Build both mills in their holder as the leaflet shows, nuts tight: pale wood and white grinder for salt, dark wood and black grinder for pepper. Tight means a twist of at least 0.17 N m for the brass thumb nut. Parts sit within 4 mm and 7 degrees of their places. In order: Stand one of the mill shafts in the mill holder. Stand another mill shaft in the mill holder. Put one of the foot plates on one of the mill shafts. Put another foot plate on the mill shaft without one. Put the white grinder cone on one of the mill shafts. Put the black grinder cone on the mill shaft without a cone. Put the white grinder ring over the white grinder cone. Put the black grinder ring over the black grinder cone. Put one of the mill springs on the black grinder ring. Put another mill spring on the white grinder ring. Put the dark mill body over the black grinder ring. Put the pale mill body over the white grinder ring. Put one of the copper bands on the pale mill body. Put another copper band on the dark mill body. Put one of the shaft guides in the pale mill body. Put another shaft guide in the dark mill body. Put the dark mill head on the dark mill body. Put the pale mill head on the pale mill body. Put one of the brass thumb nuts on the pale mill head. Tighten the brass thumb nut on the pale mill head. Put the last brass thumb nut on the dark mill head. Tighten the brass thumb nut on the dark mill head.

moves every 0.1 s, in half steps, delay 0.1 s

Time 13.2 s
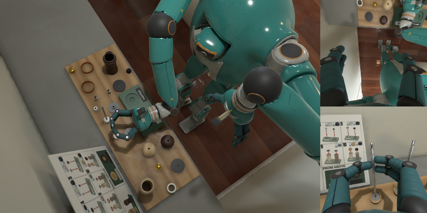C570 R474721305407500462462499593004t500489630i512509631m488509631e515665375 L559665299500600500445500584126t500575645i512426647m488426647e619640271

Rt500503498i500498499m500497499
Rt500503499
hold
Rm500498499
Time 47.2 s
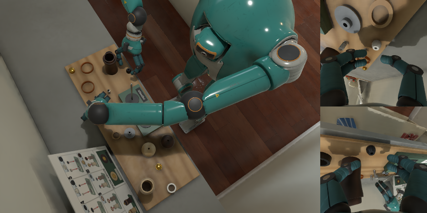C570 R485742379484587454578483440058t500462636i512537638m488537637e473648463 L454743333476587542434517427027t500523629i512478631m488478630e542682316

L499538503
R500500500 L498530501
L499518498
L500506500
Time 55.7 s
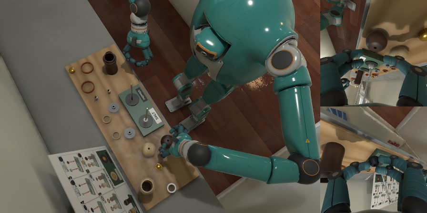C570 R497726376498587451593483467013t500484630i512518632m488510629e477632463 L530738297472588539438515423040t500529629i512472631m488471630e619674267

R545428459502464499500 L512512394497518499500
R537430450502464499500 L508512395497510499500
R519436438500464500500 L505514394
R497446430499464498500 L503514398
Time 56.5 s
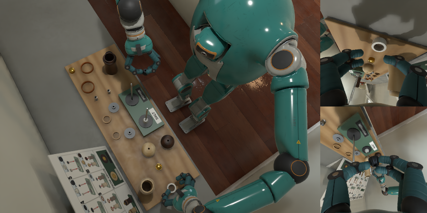C570 R502701351525587457596482521013t500484630i512518632m488510629e478627447 L534742256478588542428514432040t500529629i512472631m488471630e611678268

R454504466498480501500e489534464 L500500500500500500500
R471506481500488500500e493524478
R486504493500494500500e498510489 L500500500
R496500498498498501500
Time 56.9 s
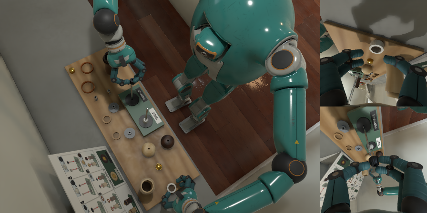C570 R492701343533587462591482537013t500484630i512518632m488510629e475636438 L534743255478588542428514432040t500529629i512472631m488471630e610679268

hold
hold
hold
hold
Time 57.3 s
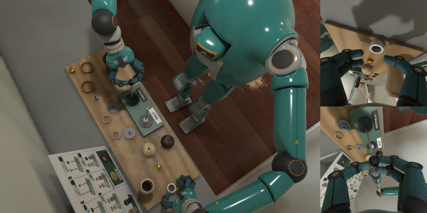C570 R491702343533586462591482538013t500484630i512518632m488510629e475635438 L534742255478588542428514432040t500529629i512472631m488471630e610679268

Rt500506497i500489494m500499500
hold
hold
R500504500499500503500 L493504504
R499510503497500507500 L487510509
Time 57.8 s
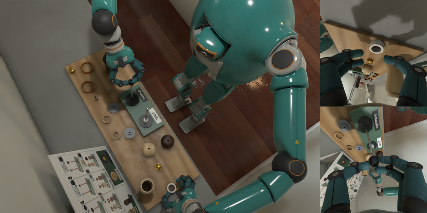C570 R491702343533587462591482538013t500484630i512518632m488510628e475635438 L534742255478588542428514432040t500529629i512472631m488471630e610679268

R499514503 L490524507
R500518500499500503500 L497534502498500501500
R500524500 L500532500
R500530500 L500522500
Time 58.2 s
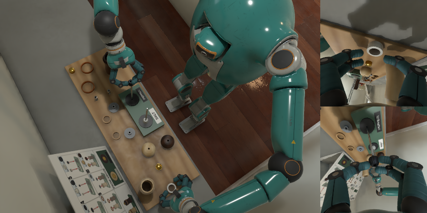C570 R491705343530587461592486538013t500484630i512517632m488510628e475636438 L533747256477588541428513432040t500529629i512472631m488471630e609681269

R500546500 L501512502
R500564500e492526488
R500576500e493530486
R500580500e492538484 L499500498
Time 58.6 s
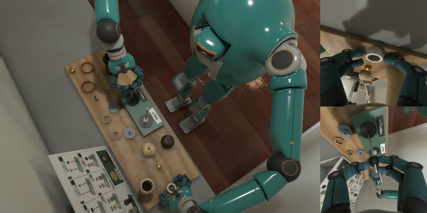C570 R491717343530587461591486538013t500484630i512517632m488510628e473642436 L533750257477588541427513432040t500529629i512472631m488471630e609683269

R500580500e493542486
R500582500e495544484
R499566498e496536486
R500552500e498528489
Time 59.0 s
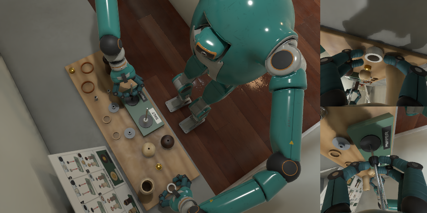C570 R491734343530587461591486538013t500484630i512517632m488510628e472651433 L532750256477588541427513432040t500529629i512472631m488471630e608683269

R499538503e497522492
R500520500e499512496
R501516502e499508496
hold
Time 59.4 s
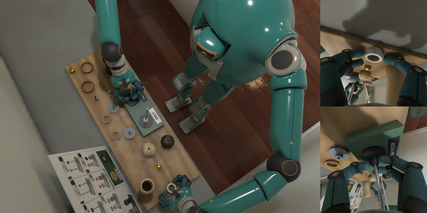C570 R491741343530587461591486538013t500484630i512517632m488510628e472655432 L533750256477588541427513432040t500529629i512472631m488471630e608683269

hold
hold
Rt500503498i500495497 Lt500493500i500509499m500508500
R500502500t500501500i500499500 Li500511499m500512500
Rt500498500i500502500m500502500 Li500507500
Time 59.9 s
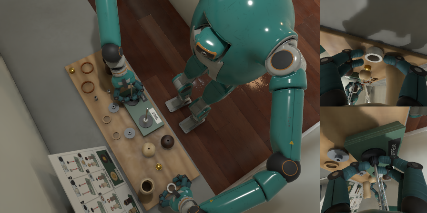C570 R491742343529587461591486538013t500484630i512517632m488510628e472655431 L533750256477588541427513432038t500528629i512473631m488473630e608683269

Rt500497500i500503500m500503500 Lt500502500i500499500m500505500
Rt500495500i500505500m500505500 Lt500501499i500502499m500499500
Rt500493499i500506499m500510501 Lt500498498i500504498m500500499
Ri500503499m500509501 Lt500496498i500505498
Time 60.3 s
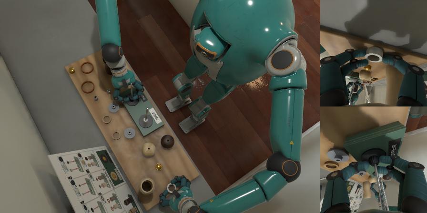C570 R491742343529587461592486538018t500481630i512520632m488512628e472655431 L533750256477588541427513432030t500526630i512477631m488481630e608683269

Rt500497500i500501499m500507502 Lt500498499i500503499
Rm500504501 Lt500496499i500505499m500503499
hold
R499496503t500498500i500502500m500504501 L500498500
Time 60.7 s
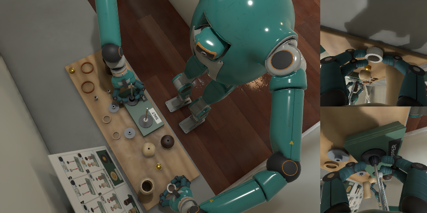C570 R491742343529587461591486538029t500476630i512523631m488521630e472655431 L533750256477588541427513432028t500525629i512478631m488482630e608683269

R496486512t500494500i500506500m500507500 L500490500t500495499i500506499
R492470524 L501476502
R486456538m500504500 L499458506500496500500i500506498
R487446549 L496442512500492500500
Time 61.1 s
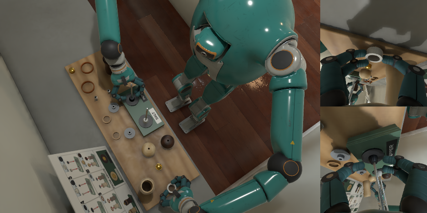C570 R490737347529587461592486538040t500471630i512528631m488528630e471651438 L533747257477588541428513432027t500525630i512478631m488482630e610680268

R489442560500502500500e503458567 L490424525500486500500e524454494
R494444571502504499500e509456576 L485410539502482499500
R496450586502506499500e514462591 L480408554502480499500
R494460597500506500500e520470604 L475414564500480500500
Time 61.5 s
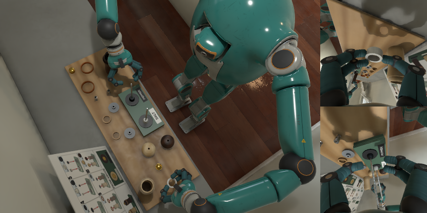C570 R488726358529587460592486536041t500470630i512529631m488528631e472644449 L530732262474588539435513425027t500525630i512478631m488482630e614672267

R482466600500506500500e526480605 L472422571501480502500
R469474599502506499500e529490600 L470428575503480501500
R452484591502506499500 L467434581502480499500
R438502581500508500500 L465440585500482500500
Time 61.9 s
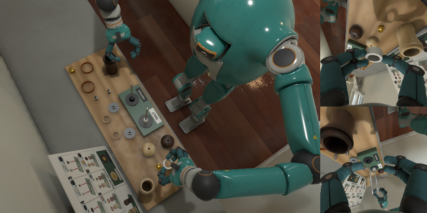C570 R483718382526587459594486531041t500470630i512529631m488528631e479640477 L523713279467588533449513415027t500525630i512478631m488482630e616663267

R430532565501508502500 L465452590500490500500
R431556548503508501500 L462460592503496501500
R445578529502506499500e488528493 L460470596
R462590515500506500500e484532482 L458478597
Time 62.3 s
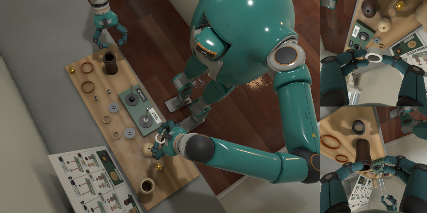C570 R468727395524587458596486525041t500470630i512529631m488528631e480645482 L515703299464588531455513412027t500525630i512478631m488482630e606661268

R479578509501506502500e486530485 L462490592500500500500
R492554505e490520488 L467498581
R498530501501502502500 L477506560
L485504536
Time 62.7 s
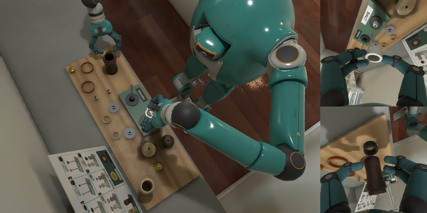C570 R464742397522588457597486522041t500470630i512529631m488528631e477650479 L507701318464588531455513412027t500525630i512478631m488482630e594661270

L494504516
hold
hold
hold
hold
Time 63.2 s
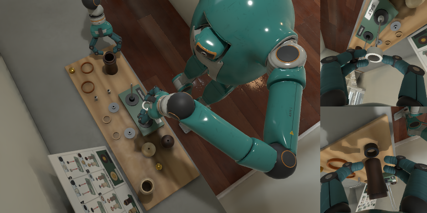C570 R464742397522588457597487522041t500470630i512529631m488528631e477650479 L505702321464588531455513412027t500525630i512478631m488482630e592662270

R502518499 L500512500
R503534498498502501500 L502526499497500499500
R502538499 L501550497
R500532500 L499568498499500498500
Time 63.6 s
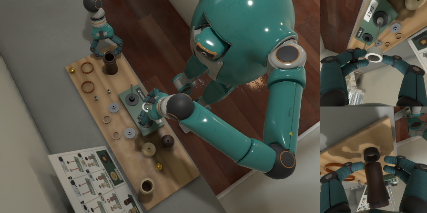C570 R465747397521588457597487521041t500470630i512529631m488528631e477652479 L505706321464588530455512412027t500525630i512478631m488482630e592663270

R500518500 L500584500
R500506500 L500588500
R500500500500500500500 L502588499
L500584500e502534503
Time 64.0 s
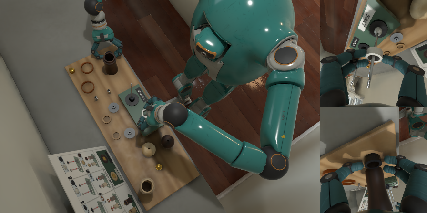C570 R465750397521588457597487521041t500470630i512529631m488528631e476655478 L505724320465589530455512412027t500525630i512478631m488482630e592671270

L500568500
L500548500
L500536500
L500526500
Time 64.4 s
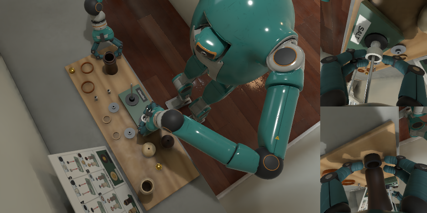C570 R465750397521588457597487521041t500470630i512529631m488528631e476655478 L506737321465589531455512412027t500525630i512478631m488482630e593678271

L502522499
L502518499
L500510500
hold
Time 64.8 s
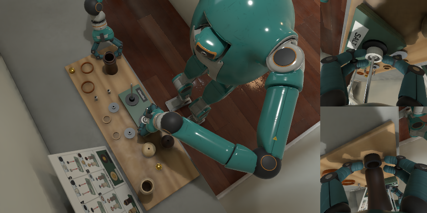C570 R465750397521588457597487521041t500470630i512529631m488528631e476655478 L506742320465589530455512412027t500525630i512478631m488482630e593680271

hold
Rt500507500i500496500m500496500 L500502500t500497499i500505498m500502500
Rt500508500i500488500m500489500 Lt500499500i500502499m500501500
Lt500501500i500499500m500499500
Rt500500499i500500499m500500499 Lt500502500i500498500m500497500
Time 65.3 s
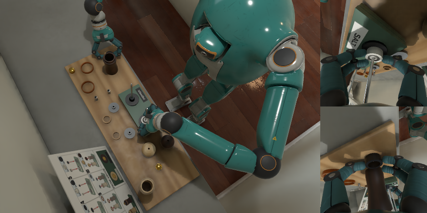C570 R465750397521588457597487521030t500475630i512524631m488522631e476655478 L506742320465589530455512412028t500525630i512478631m488482630e593681272

Rt500502498i500500498m500503499 Lt500503500i500497500m500496500
Rt500505497i500498497m500501499 Lt500505500i500496500m500495500
Rt500506497i500496498m500498499 Li500494499m500491500
Rt500506498i500494498m500496499 L500500500t500502499
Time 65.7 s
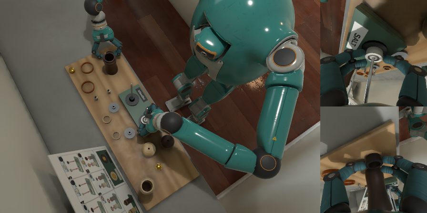C570 R465750397521588457597487521029t500477629i512525630m488522630e476655478 L506742320465589530455512412038t500530630i512473631m488477630e593681272

Ri500493498 Li500497499
Rm500497499 Li500499500
R500498500t500504499i500494498m500499500 L502500499
R500490500 L519496492
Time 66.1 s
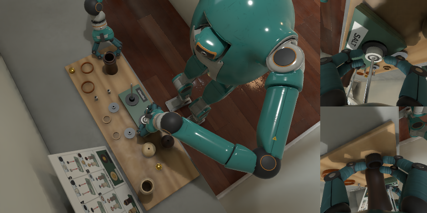C570 R465750397521588457597487521028t500477629i512525630m488519629e476655478 L506742320465589530455512412042t500531629i512471631m488471630e593681272

R500476500 L537488483t500500501
R500458500500496500500t500503499i500495499m500501500 L552482473
R502444499500492500500t500502499i500496499e508474509 L560478463500502500500
R505426497499488498500e510468508 L549468439502506499500
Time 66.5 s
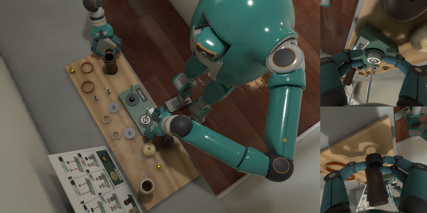C570 R465743397522588457597487523028t500477629i512525631m488520629e477652479 L514739316465589530455512412042t500531630i512471631m488471630e600678269

R508410495501484497500i500495498e512468511 L531456415503508498500
R515400490502482499500t500503499m500499500e512466507 L518450403505510497500
R522404486502482499500t500504498i500494498e509466499 L508452402505510497500
R531404478501482497500t500505498m500498500e507470496 L501448399506510498500
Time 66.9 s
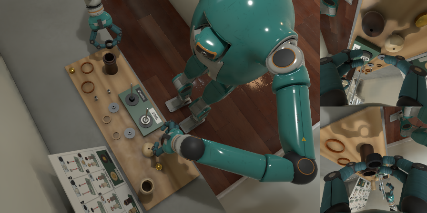C570 R468721395528588461592486535028t500477629i512525631m488520629e480643481 L521729295469588535449516415042t500531630i512471631m488471630e613669267

R539408468499482498500i500493498e504470488 L499448400506510498500
R548420457501482497500t500506497m500498499e497472473 L498452401503510498500
R553430446501482497500t500506498i500492498e492472458 L495452405503510498500
R555450433502484499500i500492497m500497499e486480445 L497464426503508498500
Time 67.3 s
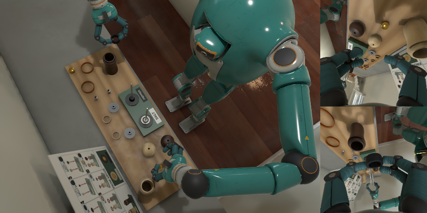C570 R477705387534587464588485546027t500477629i512524631m488519629e480638479 L521719276472587540444519420042t500531630i512471631m488471630e611667267

R556462421500488500500e484480432 L497472447
R550478412499492498500e485482422 L497486473499502498500
R543494408e485490414
R533500400e488496405 L499498498498500501500
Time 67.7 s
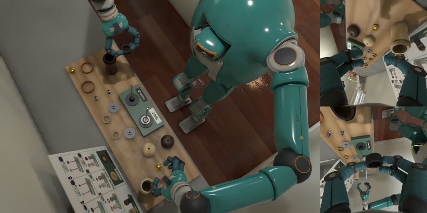C570 R489698367537587467583484553027t500477630i512524631m488519630e476633459 L521714267475587543441521422042t500531630i512471631m488471630e605666268

R524512401e492504403
R513512406e496508410
R506514417e500512419
R500510441
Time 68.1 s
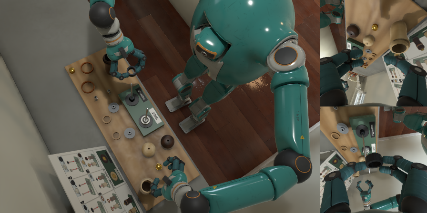C570 R493700349537587468583484553027t500477630i512524631m488519630e475634443 L521714267474587542441521422042t500531630i512471631m488471630e605666268

R496504464
R498504487
hold
R500498500
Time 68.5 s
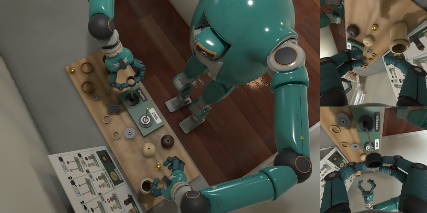C570 R492701342537587467583484553027t500477630i512524631m488519630e476636434 L521714267474587542441520422042t500531630i512471631m488471630e605666268

hold
hold
R498512501498500501500
R498528501496500501500
R500550500494500502500
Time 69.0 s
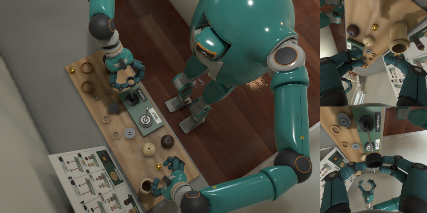C570 R492703342537587466583485553027t500477630i512524631m488519630e475636434 L521714267474587542441520422042t500531630i512471631m488471630e605666268

R500570500494500502500e491530501
R500584500e491536494
R500588500e491544489
R498590501t500505498i500493498m500498499e491548487
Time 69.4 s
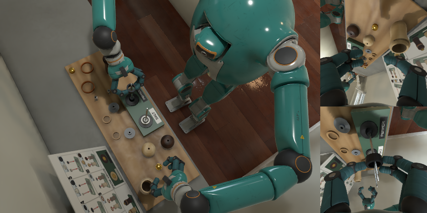C570 R492719342536586464583487554027t500477630i512524631m488519630e473643434 L521714267474587542441520422042t500531630i512471631m488471630e605666268

R498584501t500504498i500494498m500499499e494544487
R500566500e496536491
R500548500e497528492
R500534500e498520494
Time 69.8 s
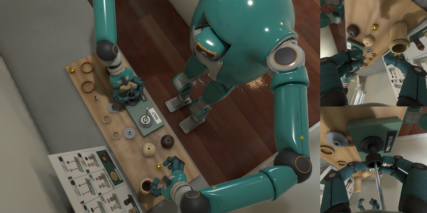C570 R492735342536586464583487554027t500477630i512524631m488519629e472653431 L521714267474587542441520422042t500531630i512471631m488471630e605666268

R500528500e499514496
R498522501
R500518500
R500510500
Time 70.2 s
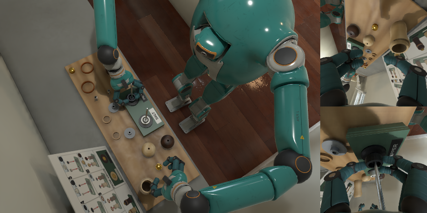C570 R492741342536586464583487554027t500477630i512524631m488519629e472657430 L521714267474587542441520422042t500531630i512471631m488471630e605666268

Rt500505498m500498499
R500500500t500506498i500493498
Rm500497498
Rt500505498i500494498m500498499
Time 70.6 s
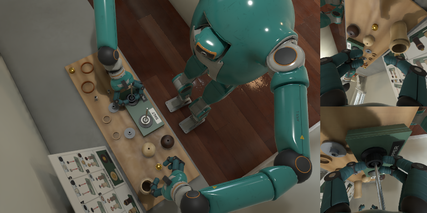C570 R492742342536586464583488554027t500477630i512524631m488519629e472658430 L521714267474587542441520422042t500531630i512471631m488471630e605666268

R500500500t500502499i500498499m500499499
R500502500t500499500i500501500m500501500
Rt500497500i500502500m500502500
Rt500496500i500503500m500504500
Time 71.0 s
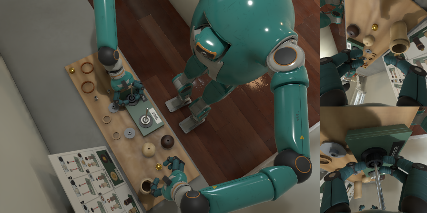C570 R492742342536586464584488554029t500476630i512525631m488519629e472658430 L521714267474587542441520422042t500531630i512471631m488471630e605666268

Rt500495500i500504500m500505500
R498498501t500495500i500505500m500507501
R493484512i500501500m500506501
R488468522
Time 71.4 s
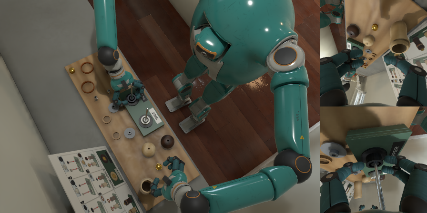C570 R492742342536586464583487554039t500471630i512530631m488525630e472658430 L521714267474587542441520422042t500531630i512471631m488471630e605666268

R482456535
R477450541500502500500e497464547
R470446539502506499500m500501500e502462547
R460452531503512498500e502472539
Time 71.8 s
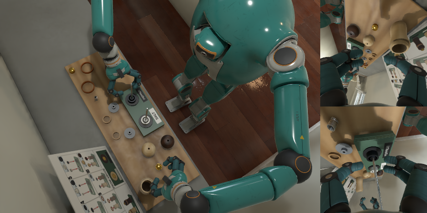C570 R486730351535586463585487552042t500470630i512529631m488528630e471650441 L521714267474587542441521422042t500531630i512471631m488471630e605666268

R436466508502524496500e501486521
R413484487504532495500e499502496
R405498471505534497500e500512474
R406516466507536496500e500524460
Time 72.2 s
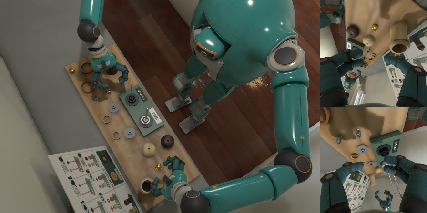C570 R472725350530586459592484535042t500470630i512529631m488529630e471649443 L521714267474587542441520422042t500531630i512471631m488471630e605666268

R416540466504536495500e499534455
R431556471502534496500
R459558484503528498500
R483544492502520499500
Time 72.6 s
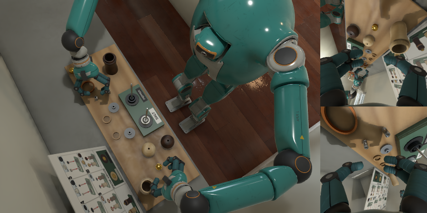C570 R454736343522587455598479508042t500470630i512529631m488529630e471658433 L520714267474587542441521422042t500531630i512471631m488471630e605666268

R496524498
hold
hold
hold
hold
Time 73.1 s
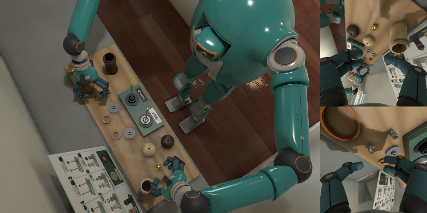C570 R454739343520587454598480504042t500470630i512529631m488529630e471660432 L521714267474587542441520422042t500531630i512471631m488471630e605666268

R500506500t500509499i500491499m500492500
R500514500t500513499i500487499m500488500
R502522499t500512500
R502528499t500499499i500500499m500500499
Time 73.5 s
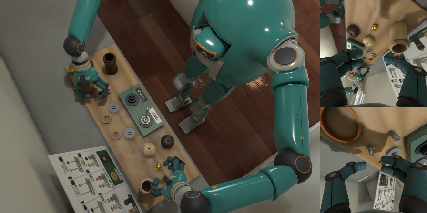C570 R454742343520587454598480504021t500481629i512518630m488519630e471661432 L521714267474587542441520422042t500531630i512471631m488471630e605666268

R500528500t500496500i500498500m500498500
R500522500t500499500m500497500
R500516500t500503501m500496501
R500512500500502500500t500503500i500500501m500500501e501502494
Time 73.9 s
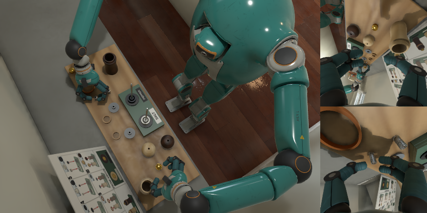C570 R454747343520587454598480504021t500479630i512517630m488517630e471665431 L521714267474587542441520422042t500531630i512471631m488471630e605666268

Rt500503499i500498500m500499500e502498496
Rt500503500i500499500
Rt500502499i500498499m500498499
Rt500501500i500499500m500499500
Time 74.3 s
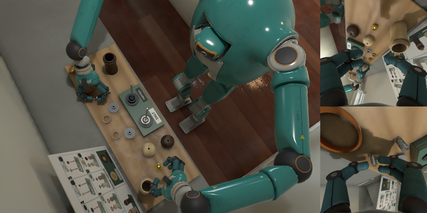C570 R454748343520587454598480503017t500482629i512516631m488516631e472665431 L521714267474587542441520422042t500531630i512471631m488471630e605666268

Rt500503500i500496500m500496500
R500500500t500504500i500495500m500495500
Rt500504500i500495500m500495500
Rt500504500i500495500m500495500
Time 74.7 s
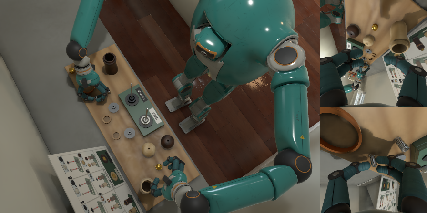C570 R454748343520587454598480503010t500485629i512512630m488512630e472665431 L521714267474587542441520422042t500531630i512471631m488471630e605666268

Ri500495500m500495500
Rt500498500i500501500m500495500
Ri500501499m500495500
Rt500501499i500498499m500500499
